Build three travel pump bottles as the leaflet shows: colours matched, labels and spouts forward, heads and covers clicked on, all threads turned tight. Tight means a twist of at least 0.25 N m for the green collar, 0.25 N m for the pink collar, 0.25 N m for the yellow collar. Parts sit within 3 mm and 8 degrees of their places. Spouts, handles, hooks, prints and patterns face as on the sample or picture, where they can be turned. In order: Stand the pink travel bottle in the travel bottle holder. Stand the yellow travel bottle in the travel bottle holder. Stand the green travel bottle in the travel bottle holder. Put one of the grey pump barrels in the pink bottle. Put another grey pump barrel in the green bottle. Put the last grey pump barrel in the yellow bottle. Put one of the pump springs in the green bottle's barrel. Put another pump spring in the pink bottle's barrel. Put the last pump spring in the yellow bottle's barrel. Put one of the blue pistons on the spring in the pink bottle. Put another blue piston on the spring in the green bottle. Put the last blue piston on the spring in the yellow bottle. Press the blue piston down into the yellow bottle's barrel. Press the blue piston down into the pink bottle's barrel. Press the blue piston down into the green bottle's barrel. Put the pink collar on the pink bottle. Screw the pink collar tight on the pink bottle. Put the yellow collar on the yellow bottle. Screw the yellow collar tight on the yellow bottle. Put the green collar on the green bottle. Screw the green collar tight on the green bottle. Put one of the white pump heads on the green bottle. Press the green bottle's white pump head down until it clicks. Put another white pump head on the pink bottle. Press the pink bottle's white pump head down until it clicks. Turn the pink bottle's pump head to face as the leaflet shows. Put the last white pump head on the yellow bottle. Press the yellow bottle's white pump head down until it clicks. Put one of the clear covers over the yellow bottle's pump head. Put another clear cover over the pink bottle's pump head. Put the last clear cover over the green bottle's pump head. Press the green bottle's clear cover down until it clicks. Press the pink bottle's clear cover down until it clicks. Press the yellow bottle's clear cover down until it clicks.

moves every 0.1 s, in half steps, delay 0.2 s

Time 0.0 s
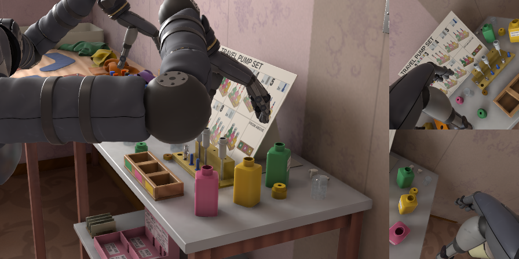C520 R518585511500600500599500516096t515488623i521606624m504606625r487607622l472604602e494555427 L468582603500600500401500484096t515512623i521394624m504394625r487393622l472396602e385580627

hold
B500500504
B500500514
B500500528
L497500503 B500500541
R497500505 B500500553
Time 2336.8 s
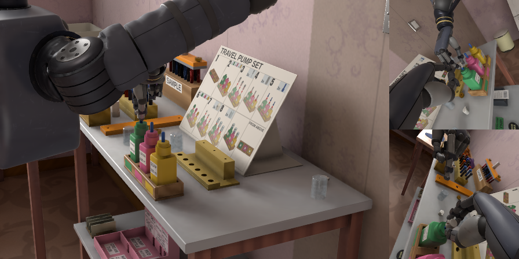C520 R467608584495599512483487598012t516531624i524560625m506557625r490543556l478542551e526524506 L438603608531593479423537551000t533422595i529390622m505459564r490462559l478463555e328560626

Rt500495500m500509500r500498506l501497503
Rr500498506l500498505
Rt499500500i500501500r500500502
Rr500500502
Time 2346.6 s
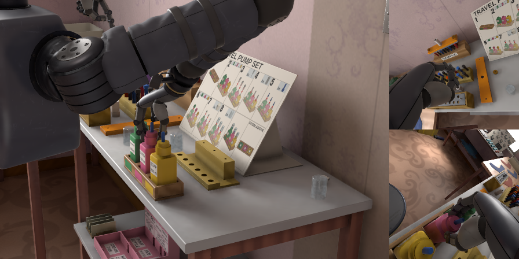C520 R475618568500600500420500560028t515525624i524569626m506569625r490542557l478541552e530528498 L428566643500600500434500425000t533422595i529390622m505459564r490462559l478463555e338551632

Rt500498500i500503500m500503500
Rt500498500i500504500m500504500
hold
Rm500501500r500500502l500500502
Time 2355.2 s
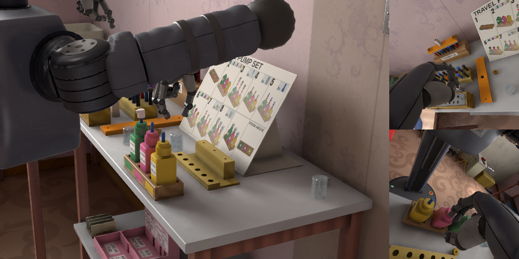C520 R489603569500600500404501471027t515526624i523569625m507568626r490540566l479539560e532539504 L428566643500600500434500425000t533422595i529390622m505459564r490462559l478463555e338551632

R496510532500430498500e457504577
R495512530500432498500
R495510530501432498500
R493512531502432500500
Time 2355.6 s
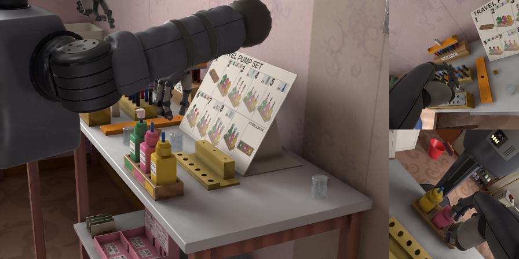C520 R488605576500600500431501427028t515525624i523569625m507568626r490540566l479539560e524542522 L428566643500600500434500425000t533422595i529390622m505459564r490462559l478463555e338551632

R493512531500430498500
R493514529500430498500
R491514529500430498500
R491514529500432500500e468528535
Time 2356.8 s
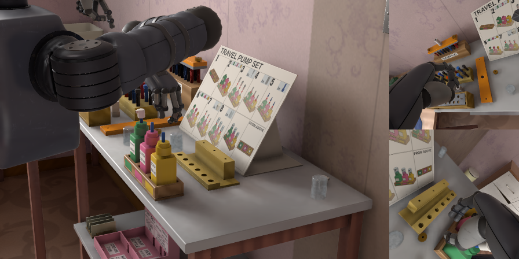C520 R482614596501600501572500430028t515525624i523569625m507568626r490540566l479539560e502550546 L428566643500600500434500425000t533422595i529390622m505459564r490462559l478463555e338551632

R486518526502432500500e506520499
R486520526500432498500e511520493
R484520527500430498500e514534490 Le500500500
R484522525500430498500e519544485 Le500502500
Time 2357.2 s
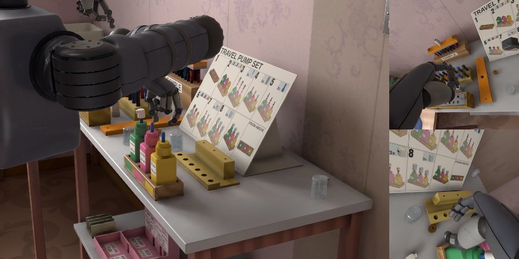C520 R480618601501600501597500475028t515525624i523569625m507568626r490540566l479539560e503554546 L428566643500600500434500425000t533422595i529390622m505459564r490462559l478463555e338551632

R483522523500432500500e524544480
R483524523500432500500e523548478
R479526522501432498500e521540478
R474530521501432498500e520522481
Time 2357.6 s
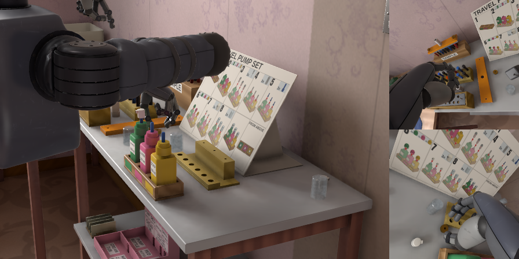C520 R476623607501600501596499527028t515525624i523569625m507568626r490540566l479539560e507562544 L428566643500600500434500425000t533422595i529390622m505459564r490462559l478463555e338550632

R470534520500430498500e518506483
R467538515500434500500e516508483
R467540506500450500500
R468538498500468500500
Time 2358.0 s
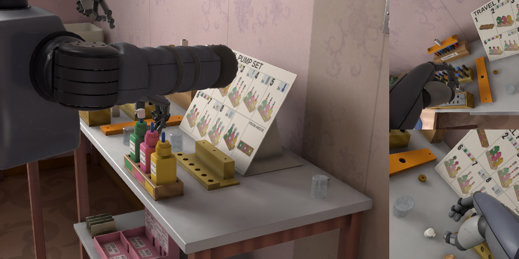C520 R470630611502600501570497571028t515525624i523569625m507568626r490540566l479539560e511568540 L428566643500600500434500425000t533422595i529390622m505459564r490462559l478463555e338551632

R479524497500484500500
R491508498
hold
hold
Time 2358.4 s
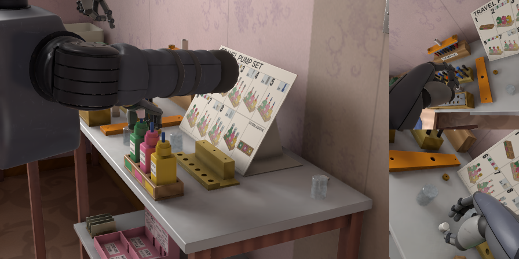C520 R464636612502600502554498584028t515525624i523569625m507568626r490540566l479539560e511570539 L428566643500600500434500425000t533422595i529390622m505459564r490462559l478463555e338551632

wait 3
R502498500
hold
hold
R500500500
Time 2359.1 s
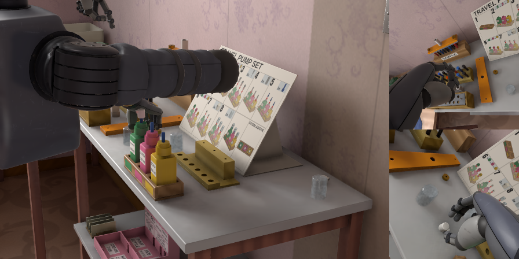C520 R465636612502600502554498584028t515525624i523569625m507568626r490540566l479539560e511570539 L428566643500600500434500425000t533422595i529390622m505459564r490462559l478463555e338551632

hold
R498508500
R498520500
R498530500
R498532500
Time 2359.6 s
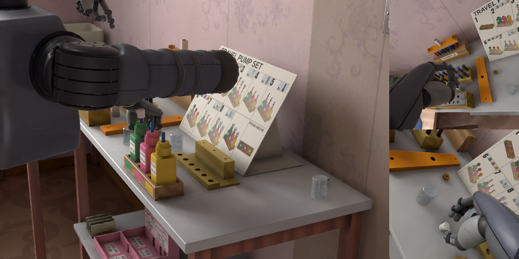C520 R464637612502600502554498584028t515525624i523569625m507568626r490540566l479539560e511571539 L428566643500600500434500425000t533422595i529390622m505459564r490462559l478463555e338551632

R500526498
hold
R502502500
R500500500
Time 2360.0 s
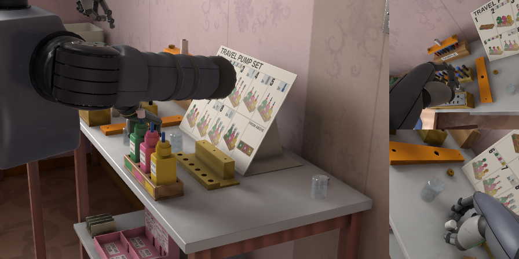C520 R464643612502600502554498584028t515525624i523569625m507568626r490540566l479539560e510574539 L428566643500600500434500425000t533422595i529390622m505459564r490462559l478463555e338551632

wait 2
Rt500504500i500496500m500495500
Rt500505500i500495500m500494500
Rt500505500i500495500m500494500
Rt500505500i500495500m500494500
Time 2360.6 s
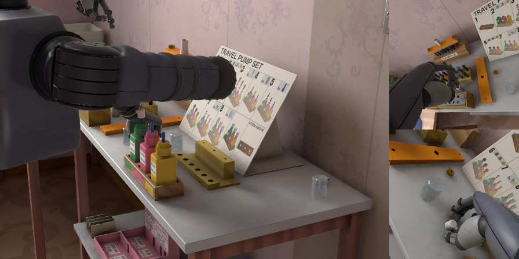C520 R464643612502600502554498584023t515527624i523567625m507565626r490540566l479539560e510574539 L428566643500600500434500425000t533422595i529390622m505459564r490462559l478463555e338551632

Rt500504500i500495500m500494500
Rt500504500i500495500m500494500
Rt500499500i500495500m500499499
Rt500502499i500499499m499497498
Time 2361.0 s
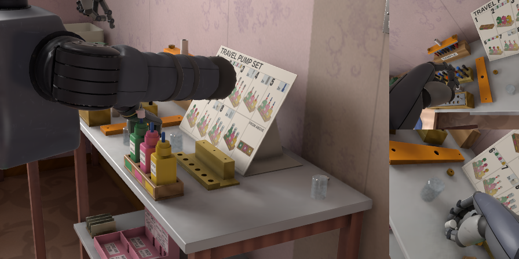C520 R464643612502600502554498584013t515531625i523560626m507559626r490540566l479539560e510574539 L428566643500600500434500425000t533422595i529390622m505459564r490462559l478463555e338551632

Rt500508498i500498499m499495498r500500499l500500499
Rt501511497r500500497l500500497
Rt500509498m500496499
Ri499497499r500500497l501500497
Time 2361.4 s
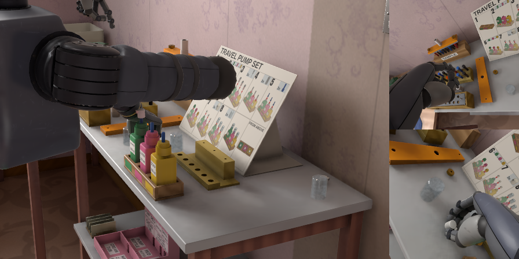C520 R464643612502600502554498584011t515532625i524559625m506557626r490540566l479539559e510574539 L428566643500600500434500425000t533422595i529390622m505459564r490462559l478463555e338551632

R500496500t500507498r500500497
R500482500m500495498r500500497l500501498
R500462498
R503434495502504501500
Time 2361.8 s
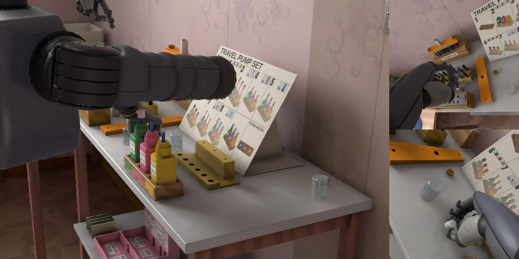C520 R464642612502600502554498584011t515532624i524559625m506558626r490540561l479539556e510574539 L428566643500600500434500425000t533422595i529390622m505459564r490462559l478463555e338551632

R503410489503510503500r500501498l500501498
R507396480501518506500
R509396469502528508500e514458490
R514402455502542510500t500508498i499495499m500497499r499501499e514468488
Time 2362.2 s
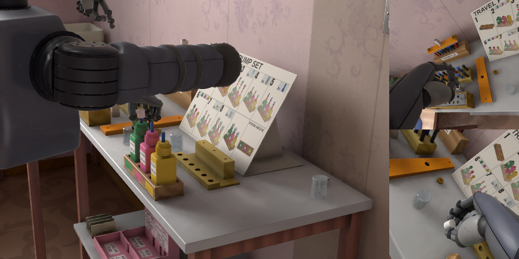C520 R465626610500600503559497581010t515532624i524559625m506556626r490541559l478541553e512567538 L428566643500600500434500425000t533422595i529390622m505459564r490462559l478463555e338551632

R519410444501552514500t500509498i499494498e515468486
R523426434500560516500i499493498r500501498l500501499e516446482
R524444430499564519500t501509498r500501498e512428481
R524458430497566519500l500501499e515420471
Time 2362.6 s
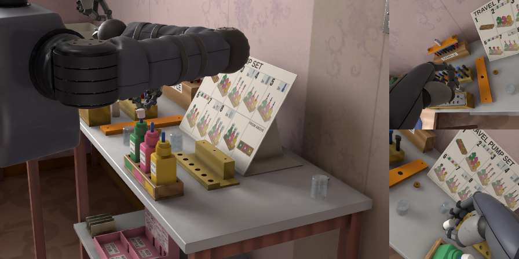C520 R468604598491599507585504553009t514533624i524560626m506555625r490542558l478541553e517555534 L428566643500600500434500425000t533422595i529390622m505459564r490462559l478463555e338551632

R523470428495566520500r500501499l500500499e514418466
R523482426493566522500e513426460
R523488428493566522500e513430453
R525498428489566523500e514438447
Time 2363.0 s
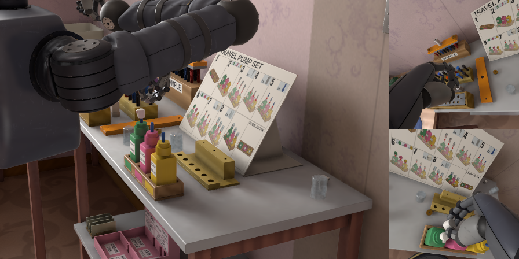C520 R472598585482598511598516513009t514534624i524560626m507555625r490543556l478542551e519542529 L428566643500600500434500425000t533422595i529390622m505459564r490462559l478463555e338551632

R524504432487564524500e522468447
R519508444489552521500e524498457
R514510457491538515500t503508497i498492497m500499499e523512467
R509508477494520508500e514510482
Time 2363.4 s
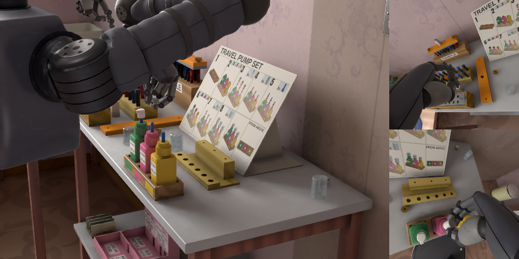C520 R477597570472595516589531467009t514534624i524560626m507555625r490543556l478542551e523531518 L428566643500600500434500425000t533422595i529390622m505459564r490462559l478463555e338551632

hold
R500500500t502509498i499494498
R500500500500500500500t502506499i499495499m500501501
Ri499494498r500500501l501499501 L501500498500502500500
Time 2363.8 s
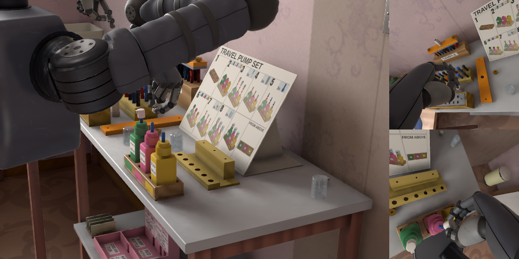C520 R478598566469594516582535455009t515533624i524560625m506555625r490543556l478542551e526532514 L428566643500600500434500425000t533422595i529390622m505459564r490462559l478463555e338551632

L510500491499514502500
Rm500499499r500499502l501499501 L523500484497528503500
L535504475494544501500
L545510466492558500500
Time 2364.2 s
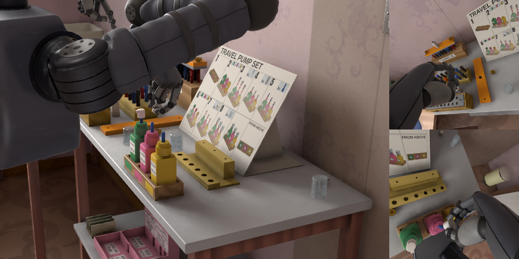C520 R478598566469594516582535455010t515533624i524559625m507556626r490543557l478541552e526532514 L429566642499600499428499430000t533422595i529390622m505459564r490462559l478463555e338551632

L548512463490562501500
L550516463490564501500
L550518463489564499500e535500516
L551520465489564497500
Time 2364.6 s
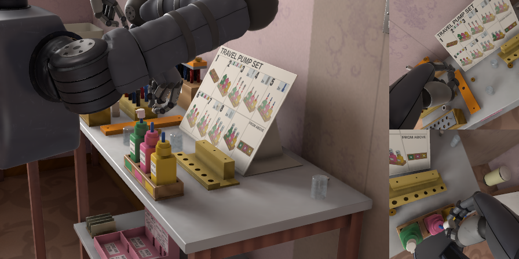C520 R478598566469594516582535455010t516533625i524559625m506556625r490542558l479540552e526532514 L440569633496600493404494472000t533422595i529390622m505459564r490462559l478463555e345551636

L549520465488564495500
L548522463488564495500
L548522463488562495500
L550524463488562493500
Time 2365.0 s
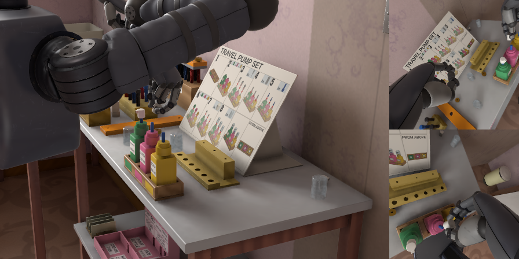C520 R478598566469594516582535455010t516533625i524559625m506556625r490542558l479540552e526532514 L451573625494599487402496520000t533422595i529390622m505459564r490462559l478463555e356552640

L550524463488562493500
L550526463488564493500e587520509
L548528463487564491500e590520504
L548528463485562489500e597526498
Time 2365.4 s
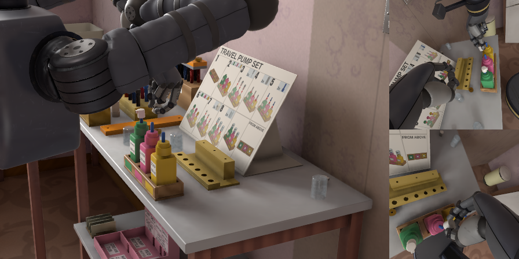C520 R478598566469594516582535455010t516533625i524559625m506556625r490542558l479540552e526532514 L460578618491598482418503557000t533422595i529390622m505459564r490462559l478463555e369556642

L550530463485562489500e601528491
L550530463485562489500
Rt501507498l500500501 L550532463486560487500
L548536463486560485500
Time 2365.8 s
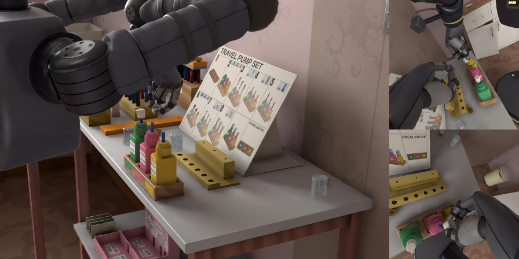C520 R478598566469594516582535455010t516533625i524559625m506556625r490542558l479540552e526533514 L471584610489596476454517587000t533422595i529390622m505459564r490462559l478463555e390561642

L548540463484562485500
L550544463483562484500
L550554463483560484500e603520435
L547562464486554485500e596506432
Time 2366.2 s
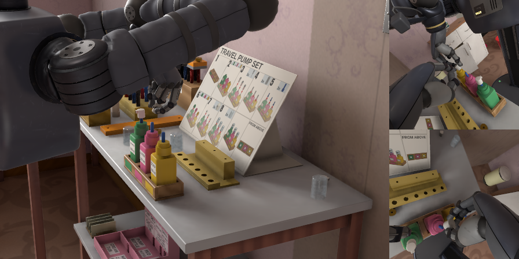C520 R478598566469594516582535455009t515533624i524559625m506556625r490542558l478540553e526533514 L482592602486594470499530595000t533422595i529390622m505459564r490462559l478463555e413568635

L532558473491540488500e569502446
L517548487494522491500e537506466
L505528497497510495500e515502486
hold
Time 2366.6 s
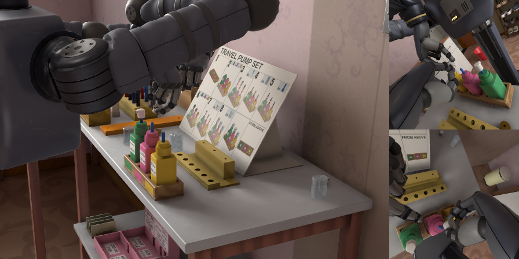C520 R479598566469594516582535455009t515533624i524559625m506556625r490542558l478540553e526532514 L490604595484593466535538586000t533422595i529390622m505459564r490462559l478463555e432570622

L500498502502500500500
hold
L500500500
hold
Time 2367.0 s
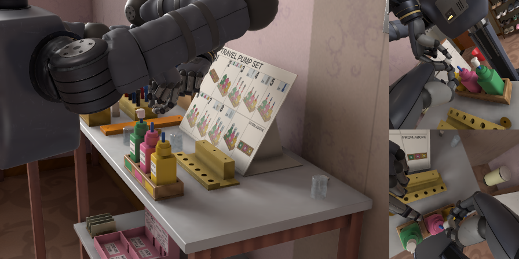C520 R478598566469594516582535455009t515533624i524559625m506556625r490542558l478540553e526532514 L491606595485593466538538585000t533422595i529390622m505459564r490462559l478463555e435570620

Le497490503
L500500498e497474505
Le499466504
Le500464502
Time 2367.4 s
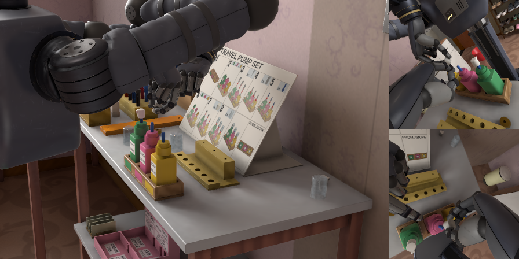C520 R478598566469594516582535455009t515533624i524559625m506556625r490542558l478540553e526532514 L490607595485593466537538585000t533422595i529390622m505459564r490462559l478463555e435570620

Le506464500
Le508466498
Le505466497
Re499494502 Le507466494
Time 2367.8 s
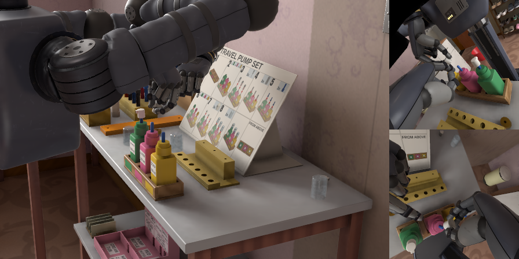C520 R478599566469594516582535455009t515533624i524559625m506556625r490542558l478540553e526533514 L490607595484593466537537585000t533422595i529390622m505459564r490462559l478463555e435562620

Le508470492
hold
hold
hold
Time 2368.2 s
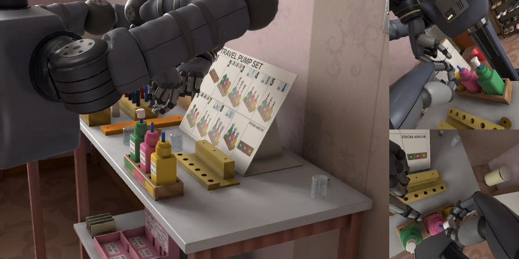C520 R478598566469594516582535455009t515533624i524559625m506556625r490542558l478540553e526532514 L490607595485593466537537585000t533422595i529390622m505459564r490462559l478463555e436555619

hold
R494512500499500494500
R489526499496500491500
R489528499
R492522502
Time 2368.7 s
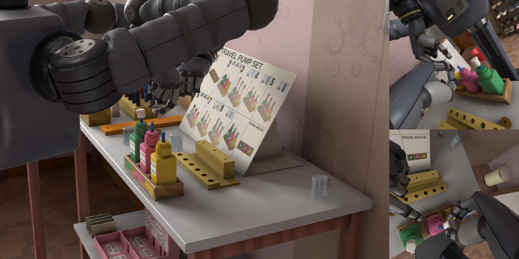C520 R478599566471594516583533455009t515533624i524559625m506556625r490542558l478540553e525532515 L491606595485593466537538585000t533422595i529390622m505459564r490462559l478463555e437554619

R496514501 L500500500
R498510500
hold
R498502500
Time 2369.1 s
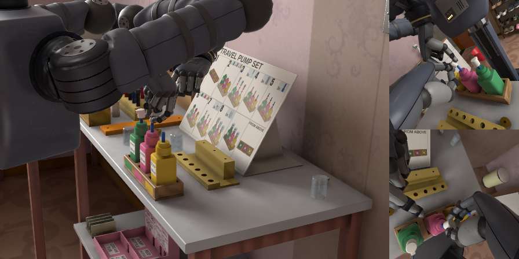C520 R477604566473595515584531455009t515533624i524559625m506556625r490542558l478540553e524534519 L491607595485593466537538585000t533422595i529390622m505459564r490462559l478463555e436554619

R497500503
hold
hold
hold
